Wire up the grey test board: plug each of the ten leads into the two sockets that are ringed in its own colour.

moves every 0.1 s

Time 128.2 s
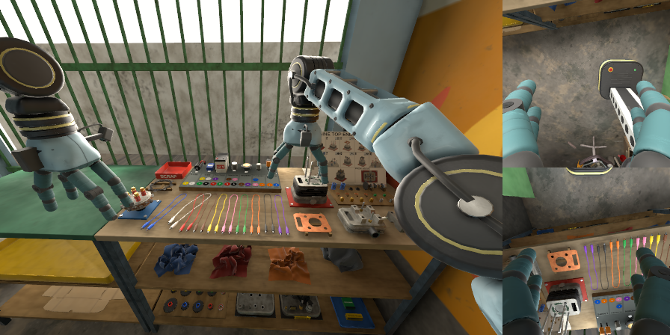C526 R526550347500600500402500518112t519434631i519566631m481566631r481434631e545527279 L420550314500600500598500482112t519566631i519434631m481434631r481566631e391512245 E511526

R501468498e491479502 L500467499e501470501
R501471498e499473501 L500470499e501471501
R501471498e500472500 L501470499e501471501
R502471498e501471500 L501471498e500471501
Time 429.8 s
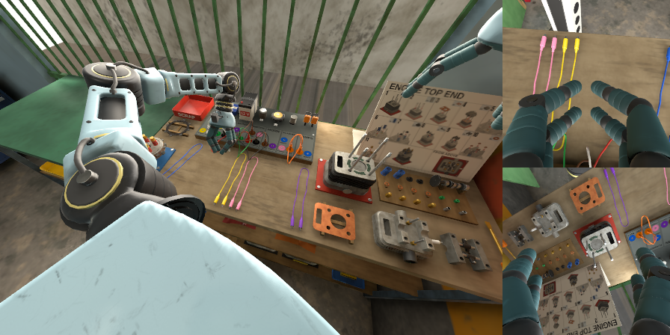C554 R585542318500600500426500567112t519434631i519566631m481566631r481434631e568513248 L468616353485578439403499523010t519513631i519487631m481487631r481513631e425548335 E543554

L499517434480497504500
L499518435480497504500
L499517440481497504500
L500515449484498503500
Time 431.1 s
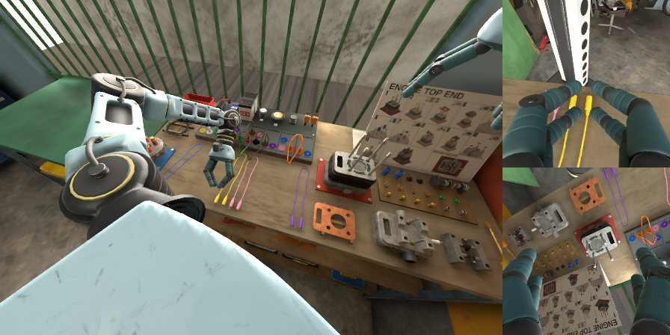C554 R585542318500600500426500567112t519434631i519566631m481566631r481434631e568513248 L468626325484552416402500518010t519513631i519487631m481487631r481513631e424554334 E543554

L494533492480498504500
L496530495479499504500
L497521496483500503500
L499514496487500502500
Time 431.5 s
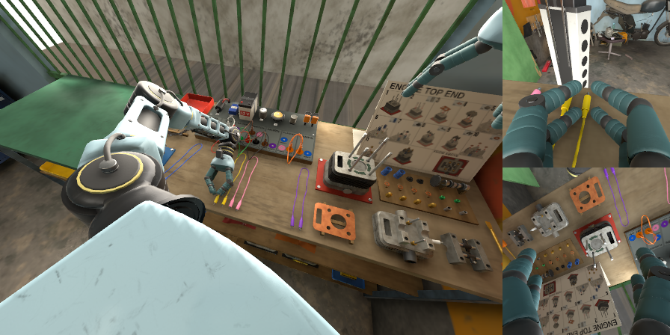C554 R585541318500600500426500567112t519434631i519566631m481566631r481434631e567514248 L466635323483530406401500517010t519513631i519487631m481487631r481513631e437561338 E543554

L499507497
hold
hold
Lt500496500i500506499m500504500r500496500
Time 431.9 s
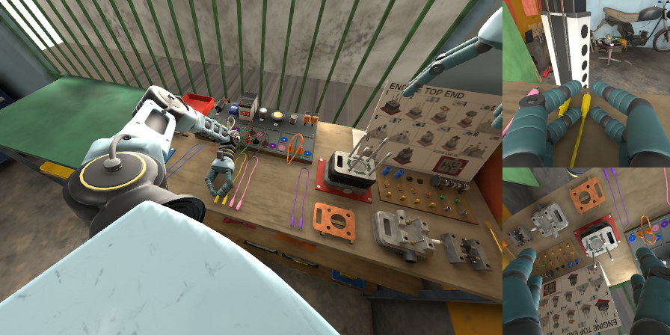C554 R585541318500600500426500567112t519434631i519566631m481566631r481434631e567514248 L466636323483526405401500517009t519513631i519487631m481487631r481513631e440564339 E543554

hold
Lt500496500i500505500m500504500r500496500
Lt500496500i500504500m500505500r500495500
Lt500496500i500504500m500500501r500495500
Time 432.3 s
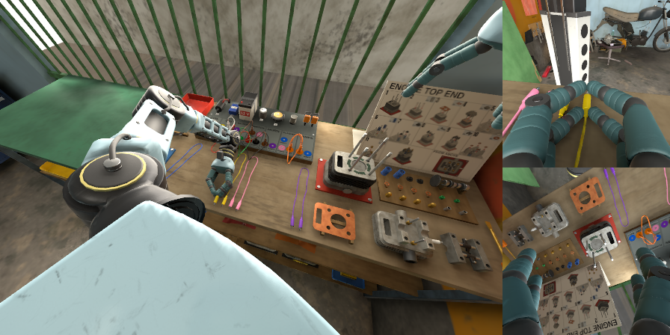C554 R585541318500600500426500567112t519434631i519566631m481566631r481434631e567514248 L466636323483526405401500517000t519508631i519493631m481490631r481510631e440564339 E543554

Lt500496500i500503500m500499500r500501500
Lt500498499i500504498m500506498r500495498
L500501498i500505497m500507497r500495497
Lt500497498i500506497m500508497r500493497
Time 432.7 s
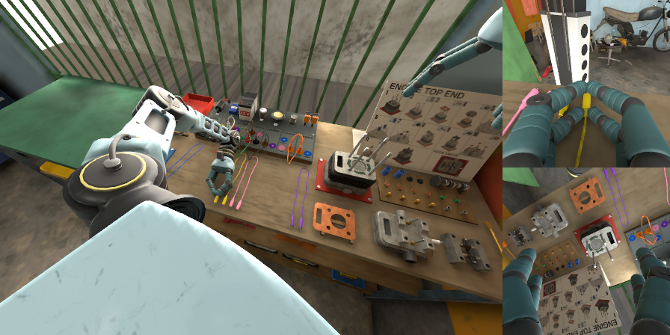C554 R585541318500600500426500567112t519434631i519566631m481566631r481434631e567514248 L466636323483526405401500517000t519507631i519494631m481490631r481509631e440564339 E543554

Lt500497499i500506498r500493498
Lt500495498i500508497m500509497r500491497
Lt500492497i500513494m500514494r500486494
Lt500492496m500515493r500485493
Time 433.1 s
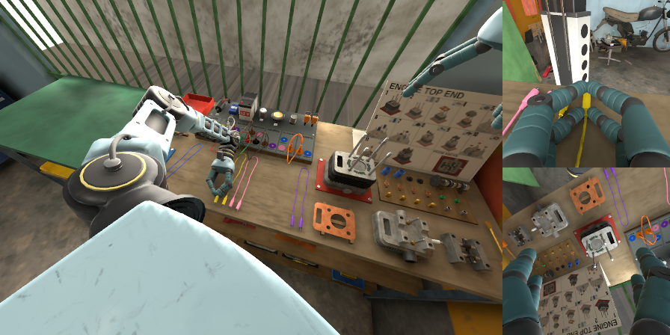C554 R585541318500600500426500567112t519434631i519566631m481566631r481434631e567514248 L466636323483526405401500517000t519506631i519495631m481491631r481509631e440564339 E543554

L500501498
Li500513494
Lm500514494
L500500499t500493497i500512494r500487494
L500493498t500494498i500511495m500512495r500488495
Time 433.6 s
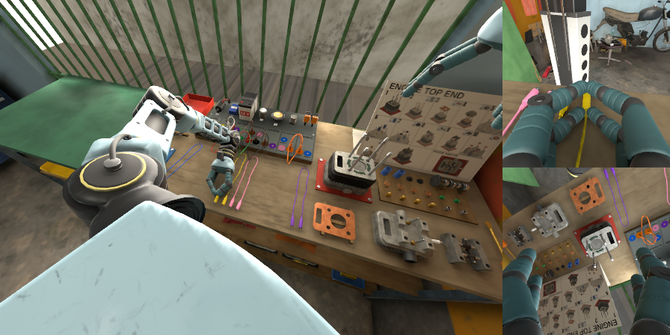C554 R585541318500600500426500567112t519434631i519566631m481566631r481434631e567514248 L466636323483526405401500517000t519506630i519495631m481491631r481508631e440564339 E543554

L499483501501501500500i500510496m500511496r500489496
L495468512506502499500t500495498i500509496m500510496
L491459525511505498500r500490496
L486459537514507497500i500508496m500510496
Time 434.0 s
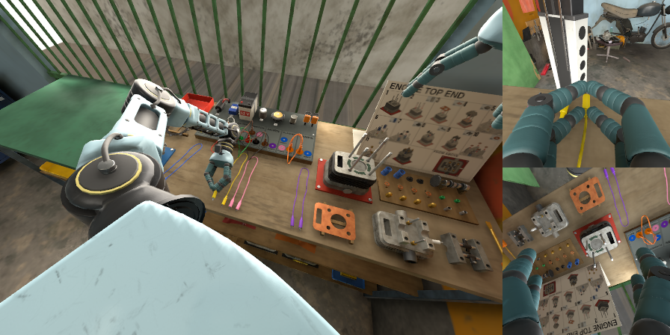C554 R585541318500600500426500567112t519434631i519566631m481566631r481434631e567514248 L465628326482532407402500519000t519506631i519495631m481491631r481508632e435558338 E543554

L483463545515510496500
L482469550515511496500m500509496r500491496
L481471553515511496500e503484503
L480474553516511495500e503483502
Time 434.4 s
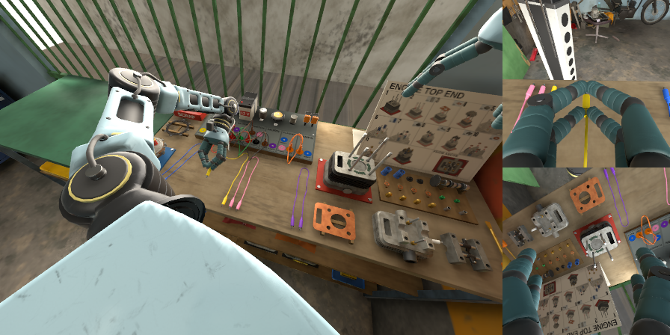C554 R585541318500600500426500567112t519434631i519566631m481566631r481434631e568514248 L460619341475546415404500529000t519506631i519495631m481491631r481508632e431552338 E543554

L479475553519511494500e501483500
L478478553524511491500e492484497
L477480553528510489500
L477485552531509486500t500496498
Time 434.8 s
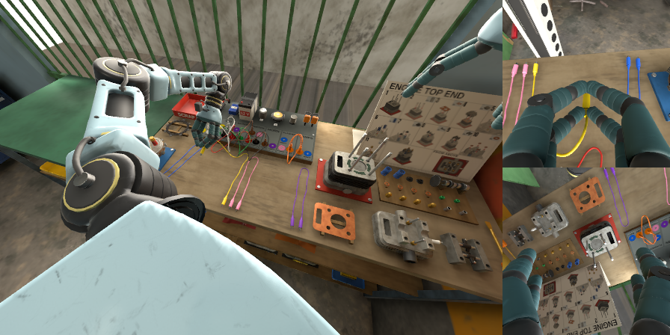C554 R585542318500600500426500567112t519434631i519566631m481566631r481434631e568513248 L452611361471570435409500541000t519506631i519495631m481491631r481508632e428547336 E543554

L478489549533508485500
L479493545534507484500
L480496543534506483500t500495498i500507497
L481499540534505482500
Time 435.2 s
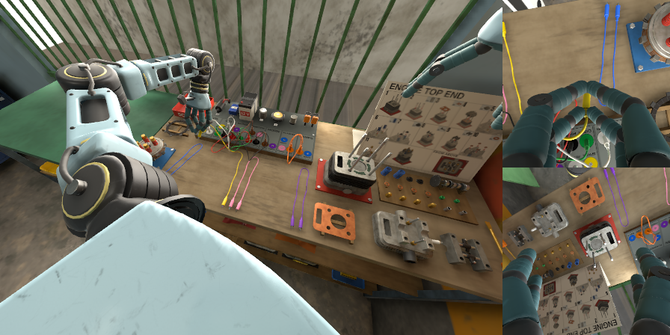C554 R585542318500600500426500567112t519434631i519566631m481566631r481434631e568513248 L445609378483593467412500548000t519507631i519495631m481491631r481508632e417547330 E543554

L482501538534504481500
L482502537534503481500
L483503536534503481500e471523468
L485503532530502484500e477524470
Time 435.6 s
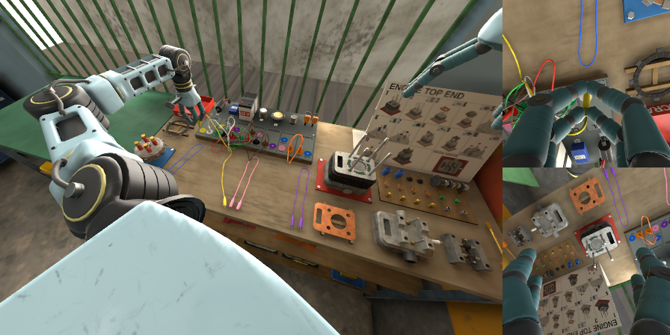C554 R585542318500600500426500567112t519434631i519566631m481566631r481434631e568514248 L440610391501600500414501551000t519507631i519495631m481491631r481508632e406553319 E543554

L488502526524502487500
L493501516515501492500
L497500507508501496500
hold
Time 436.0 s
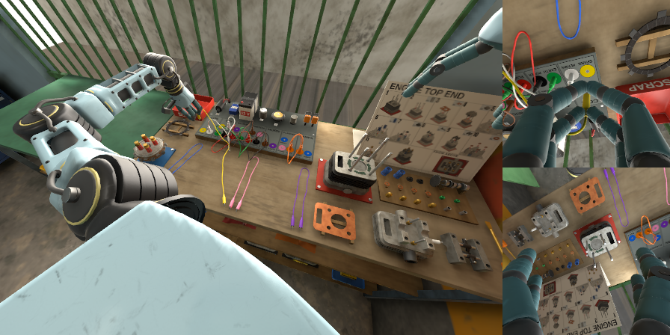C554 R586541318500600500426500567112t519434631i519566631m481566631r481434631e568514248 L437611400515595525415500553000t519507631i519495631m481491631r481508632e402558314 E543554

hold
hold
hold
hold
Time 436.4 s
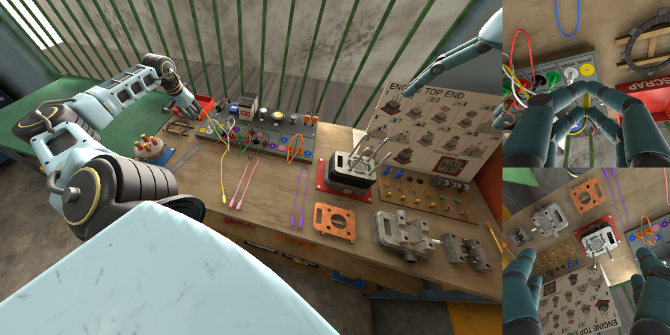C554 R586541318500600500426500567112t519434631i519566631m481566631r481434631e568514248 L437611400516595526415499553000t519507631i519495631m481491631r481508632e401559313 E543554

hold
hold
hold
hold
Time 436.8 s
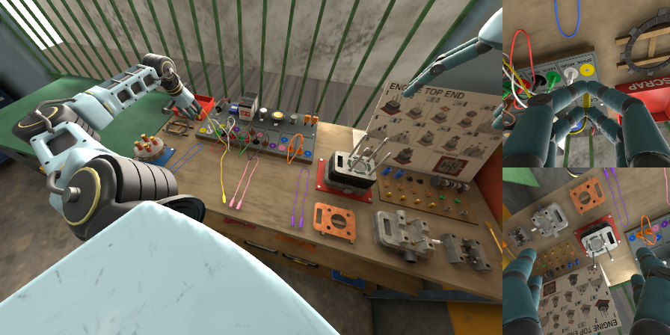C554 R586541318500600500426500567112t519434631i519566631m481566631r481434631e568514248 L437611400516595526415499553000t519507631i519495631m481491631r481508632e401559313 E543554

L498520497500500499500
L497539497499500498500
L497544498
L499534501499500498500
